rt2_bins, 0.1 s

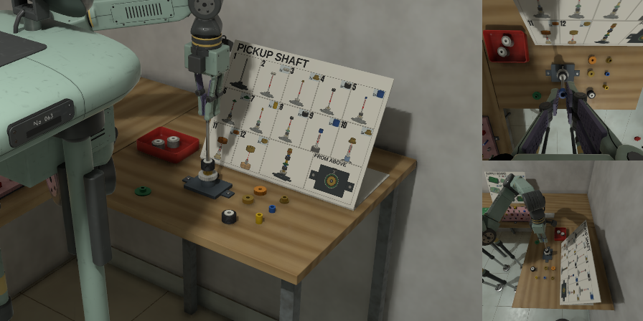R 601 -19 202, 0 0 -100, 1 -100 0, 13. Base. Camera -683 -969 953, 73 49 -48, 56 -83 1

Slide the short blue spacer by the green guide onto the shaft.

0 128 128 128 128 128 128 255 128 128 128
